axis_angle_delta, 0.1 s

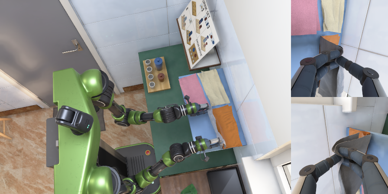R 625 -74 484, 88 10 -47, -47 -5 -88, 0, tips 0 -4 141, 12 6 144, -12 8 144. L 610 120 474, 80 6 -59, 59 4 81, 0, tips 0 3 141, 12 -8 145, -12 -7 144. Base. Camera 366 -329 1825, -6 40 -91, 98 -16 -13

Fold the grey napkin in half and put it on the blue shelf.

right position: 0.0 0.0 0.0; rotation: -0.32 -0.86 0.41 0.1; thumb: 0.0 1.5 -0.9; index: 0.0 -1.4 -0.7; middle: 0.0 -1.5 -0.7
left position: 0.0 0.0 0.0; thumb: 0.0 -1.4 -0.8; index: 0.0 1.5 -0.7; middle: 0.0 1.5 -0.7
base: 0.0 0.0 0.0
